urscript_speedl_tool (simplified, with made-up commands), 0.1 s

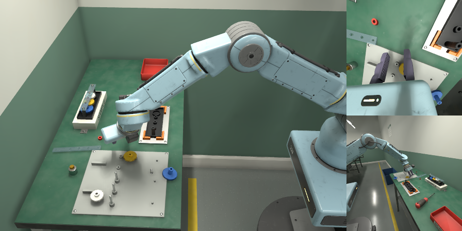R -151 691 714, -23 88 41, 88 1 48, 33. Base. Camera 741, 0 65 76, 100 0 0

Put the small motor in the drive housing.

speedl(in_tool([-0.042, -0.244, -0.022, 0.46, 0.51, -0.67]), a=5)
rq_move(138)
set_base([0.000, 0.000, 0.00])
